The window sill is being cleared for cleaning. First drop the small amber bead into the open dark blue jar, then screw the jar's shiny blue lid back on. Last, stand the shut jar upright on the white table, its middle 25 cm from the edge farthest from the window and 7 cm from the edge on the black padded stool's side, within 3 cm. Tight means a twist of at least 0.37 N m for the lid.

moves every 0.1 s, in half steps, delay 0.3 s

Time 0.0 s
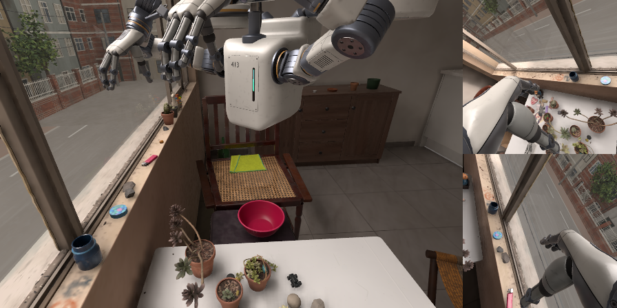C527 R427528425500600499432499426096t515488623i521606624m504606625r487607622l472604602e415506500 L483514362500600500568500573096t515512623i521394624m504394625r487393622l472396602e558500372

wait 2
Li501500500r500511501l500502501
Li502500500m501500500r500542494l502524507
Li502500500m502500500r502563467l506554496
Lr503549448l507560468
Lr502522458l505537455
Lr501503481l501510466
Ll500500486
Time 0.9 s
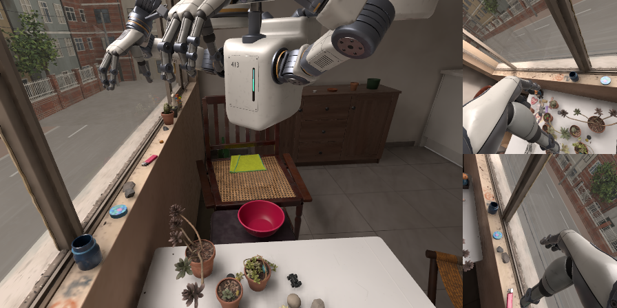C527 R427528425500600499432499426096t515488623i521606624m504606625r487607622l472604602e415506500 L483514362500600500568500573096t515512623i523395624m505394625r488439612l474425609e558500372

Lr500500498l500498495
Rm500498500 Lr500499496l501499497
Ri498500500m500481499r500489501l500498501
Ri496500500m500456485r500458494l502476507 Lr500500498l500500499
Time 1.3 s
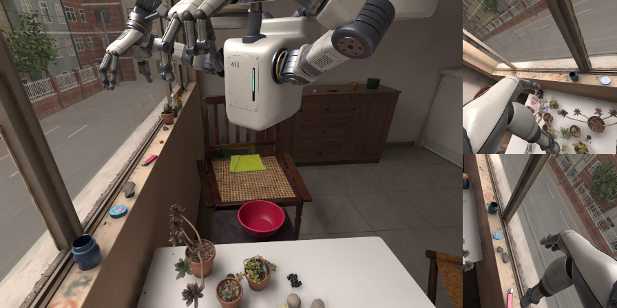C527 R427528425500600499433499426096t515488623i521606624m504606625r487607622l472604602e415506500 L483514362500600500568500574096t515512623i523394624m506394625r490461571l478462563e558500372

Ri495500500m502446462r502437467l506446496 Lr500500499
Rm502460457r503451448l507440468
Ri498500500m502484470l505463455
Rl501490466
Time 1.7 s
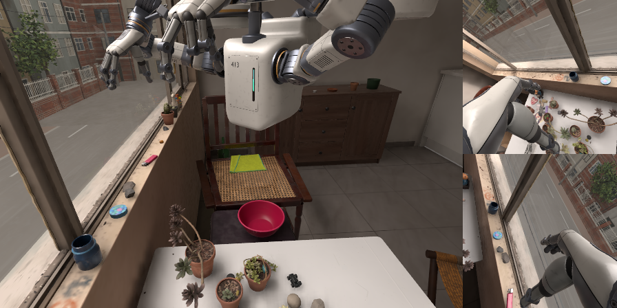C527 R427528425500600499433499426091t515488623i519605624m504582622r487589622l472597606e415506500 L483514362500600500568500573096t515512623i523394624m506394625r490460567l479461560e558500372

Rm500499494l500500486
Rt500501500i500499500m500500496r500500495l500501494 Lt500499500i500501500m500501500
R500504503500510500500t500512501i500489501m500500497 L494512495503496505500t500488501i500515501m500512500
R499512507500524500500t500515501i500487501 L483532489504490514500
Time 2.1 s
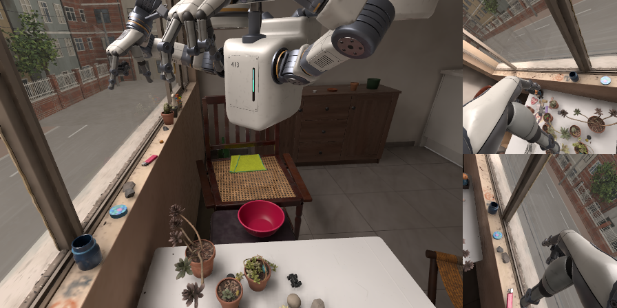C527 R427528425500600499432499426072t515488623i515605624m506544579r490540571l479538566e415506500 L483514362500600500568500573096t515512623i523394624m506394625r490460566l479461560e558500372

R500520513500538500500t500513499i500485495 L473554479508484525500t500486501i501513500m500512500
R500528518499550502500t500511493i500486487e504484493 L464572472514476536500t500489500i501504500m500512500
R500536521499554502500t501513484i501487483e510470495 L459584468516472540500t500495500i500505500m500505500
R500544524497558500500t501510485i501490489e512464495 L453594465515472541500t500495500i500504500m500505500
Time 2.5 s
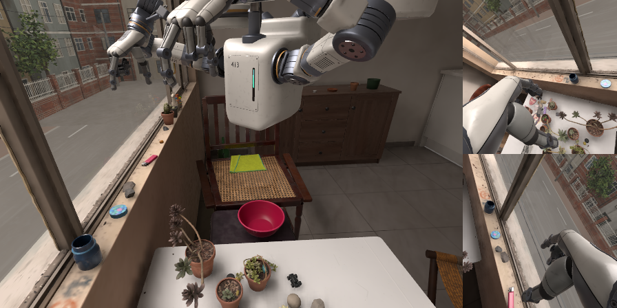C527 R427529426500600499427499432056t515498624i515595625m506544575r490540566l479539560e415506499 L481517361495600502565502576082t515503624i523407625m506404625r490460566l479461560e559502371

R501550527498558499500t501510489i501490495e513462490 L449600464513474540500t500495500i500503500r500500499
R501554530500558500500t501510496e516460487 L449600464513474537500t501484499i499506500m500507499r500500497l500500498
R500556534499558502500t500507499i500495500e517464483 L450598466511474536500t500495500i500504500m500503500r500500499l500500499
R500558540497560500500t500503500i501496500e516466485 L448600466511476536500t500504500i500499500m501500500r500500501l501500500
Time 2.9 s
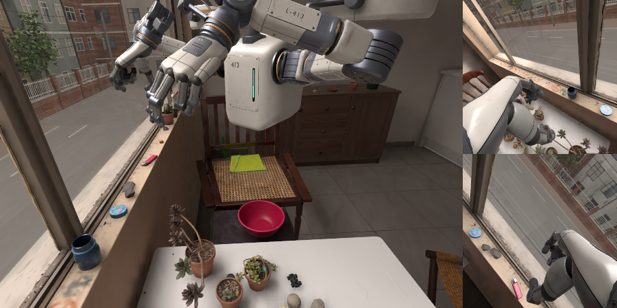C527 R427537430499600498406498466030t517515610i516577608m506544575r490540566l479539560e416501498 L471535355467594509548509587065t515493624i524414625m506413625r490460566l479461560e564513370

R498560546498560499500e517468486 L445602466511476536500
R496562551498558499500i500498500e510484488 L445602466511476536500l500500501
R493562557498558499500t500503500e497508495 L445598469513474537500m500499500
R492562564500558500500 L444598470512472539500
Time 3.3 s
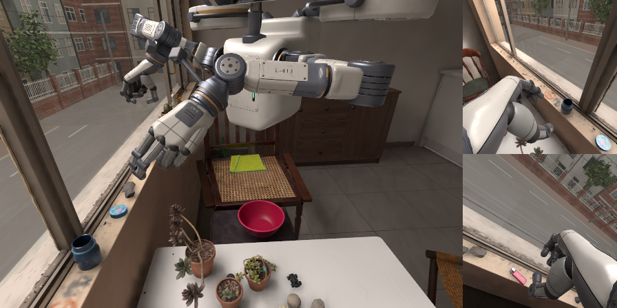C527 R427549437498600497400498509018t517524607i517569608m506544575r490540566l479539560e420493495 L459556347441580509528510595053t515486624i524418625m506417625r490460565l479461559e563525369

R490562570499558502500t500502499i500497499m500500499l500500499 L444598470511474536500
R490560573499558502500t500505498i501493498m500500497r500500498l500500498 L445592475511478533500
R488558576500556500500t500501499i500498499m500499500r500501500l501500500 L453574481509484523500
R485556579498554499500t500500501i499502501m500500501 L466552487502490510500e456554530
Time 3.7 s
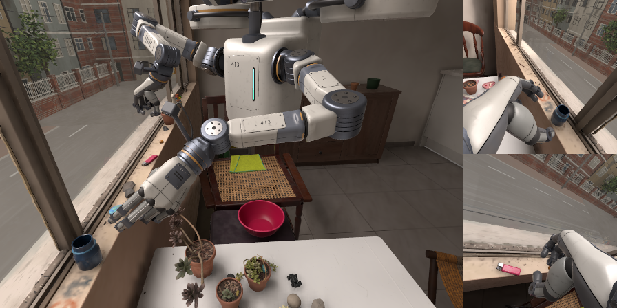C527 R425563450497600497414499551015t517526607i517567608m506544574r490540566l479539560e420493494 L446577341421561503508506600060t515491624i524415625m507416625r490460566l478461560e553542370

R485556582498546499500i499504501r500500501l500500501 L481528492
R485554582500534500500 L493510496500498500500
R486552578502518501500i500501500e503560579
R486554575500508500500e514576591
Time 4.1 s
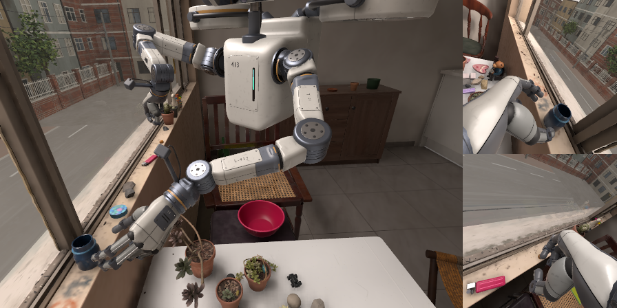C527 R422576466496600497442500582011t517528606i518564607m506543574r490540566l479539559e416502503 L436593336412547497497500600060t515491624i524415625m507416625r490460566l478461560e542558376

R488546561e521564573 L500500500
R492534543e519542548
R497520521
R499506507
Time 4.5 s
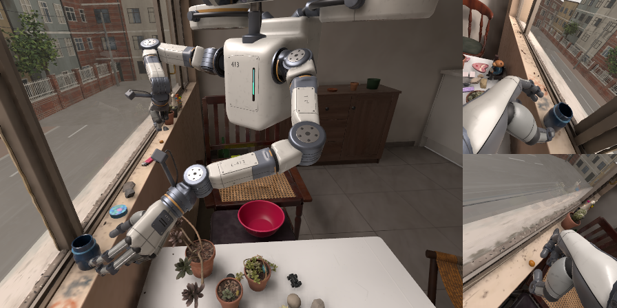C527 R419588483496600497457501590013t517527607i517567608m506544574r490540566l479539560e417516521 L435594336412547497496500600060t515491624i524415625m507416625r490460566l478461560e540559377

hold
R500500500502500501500
hold
hold
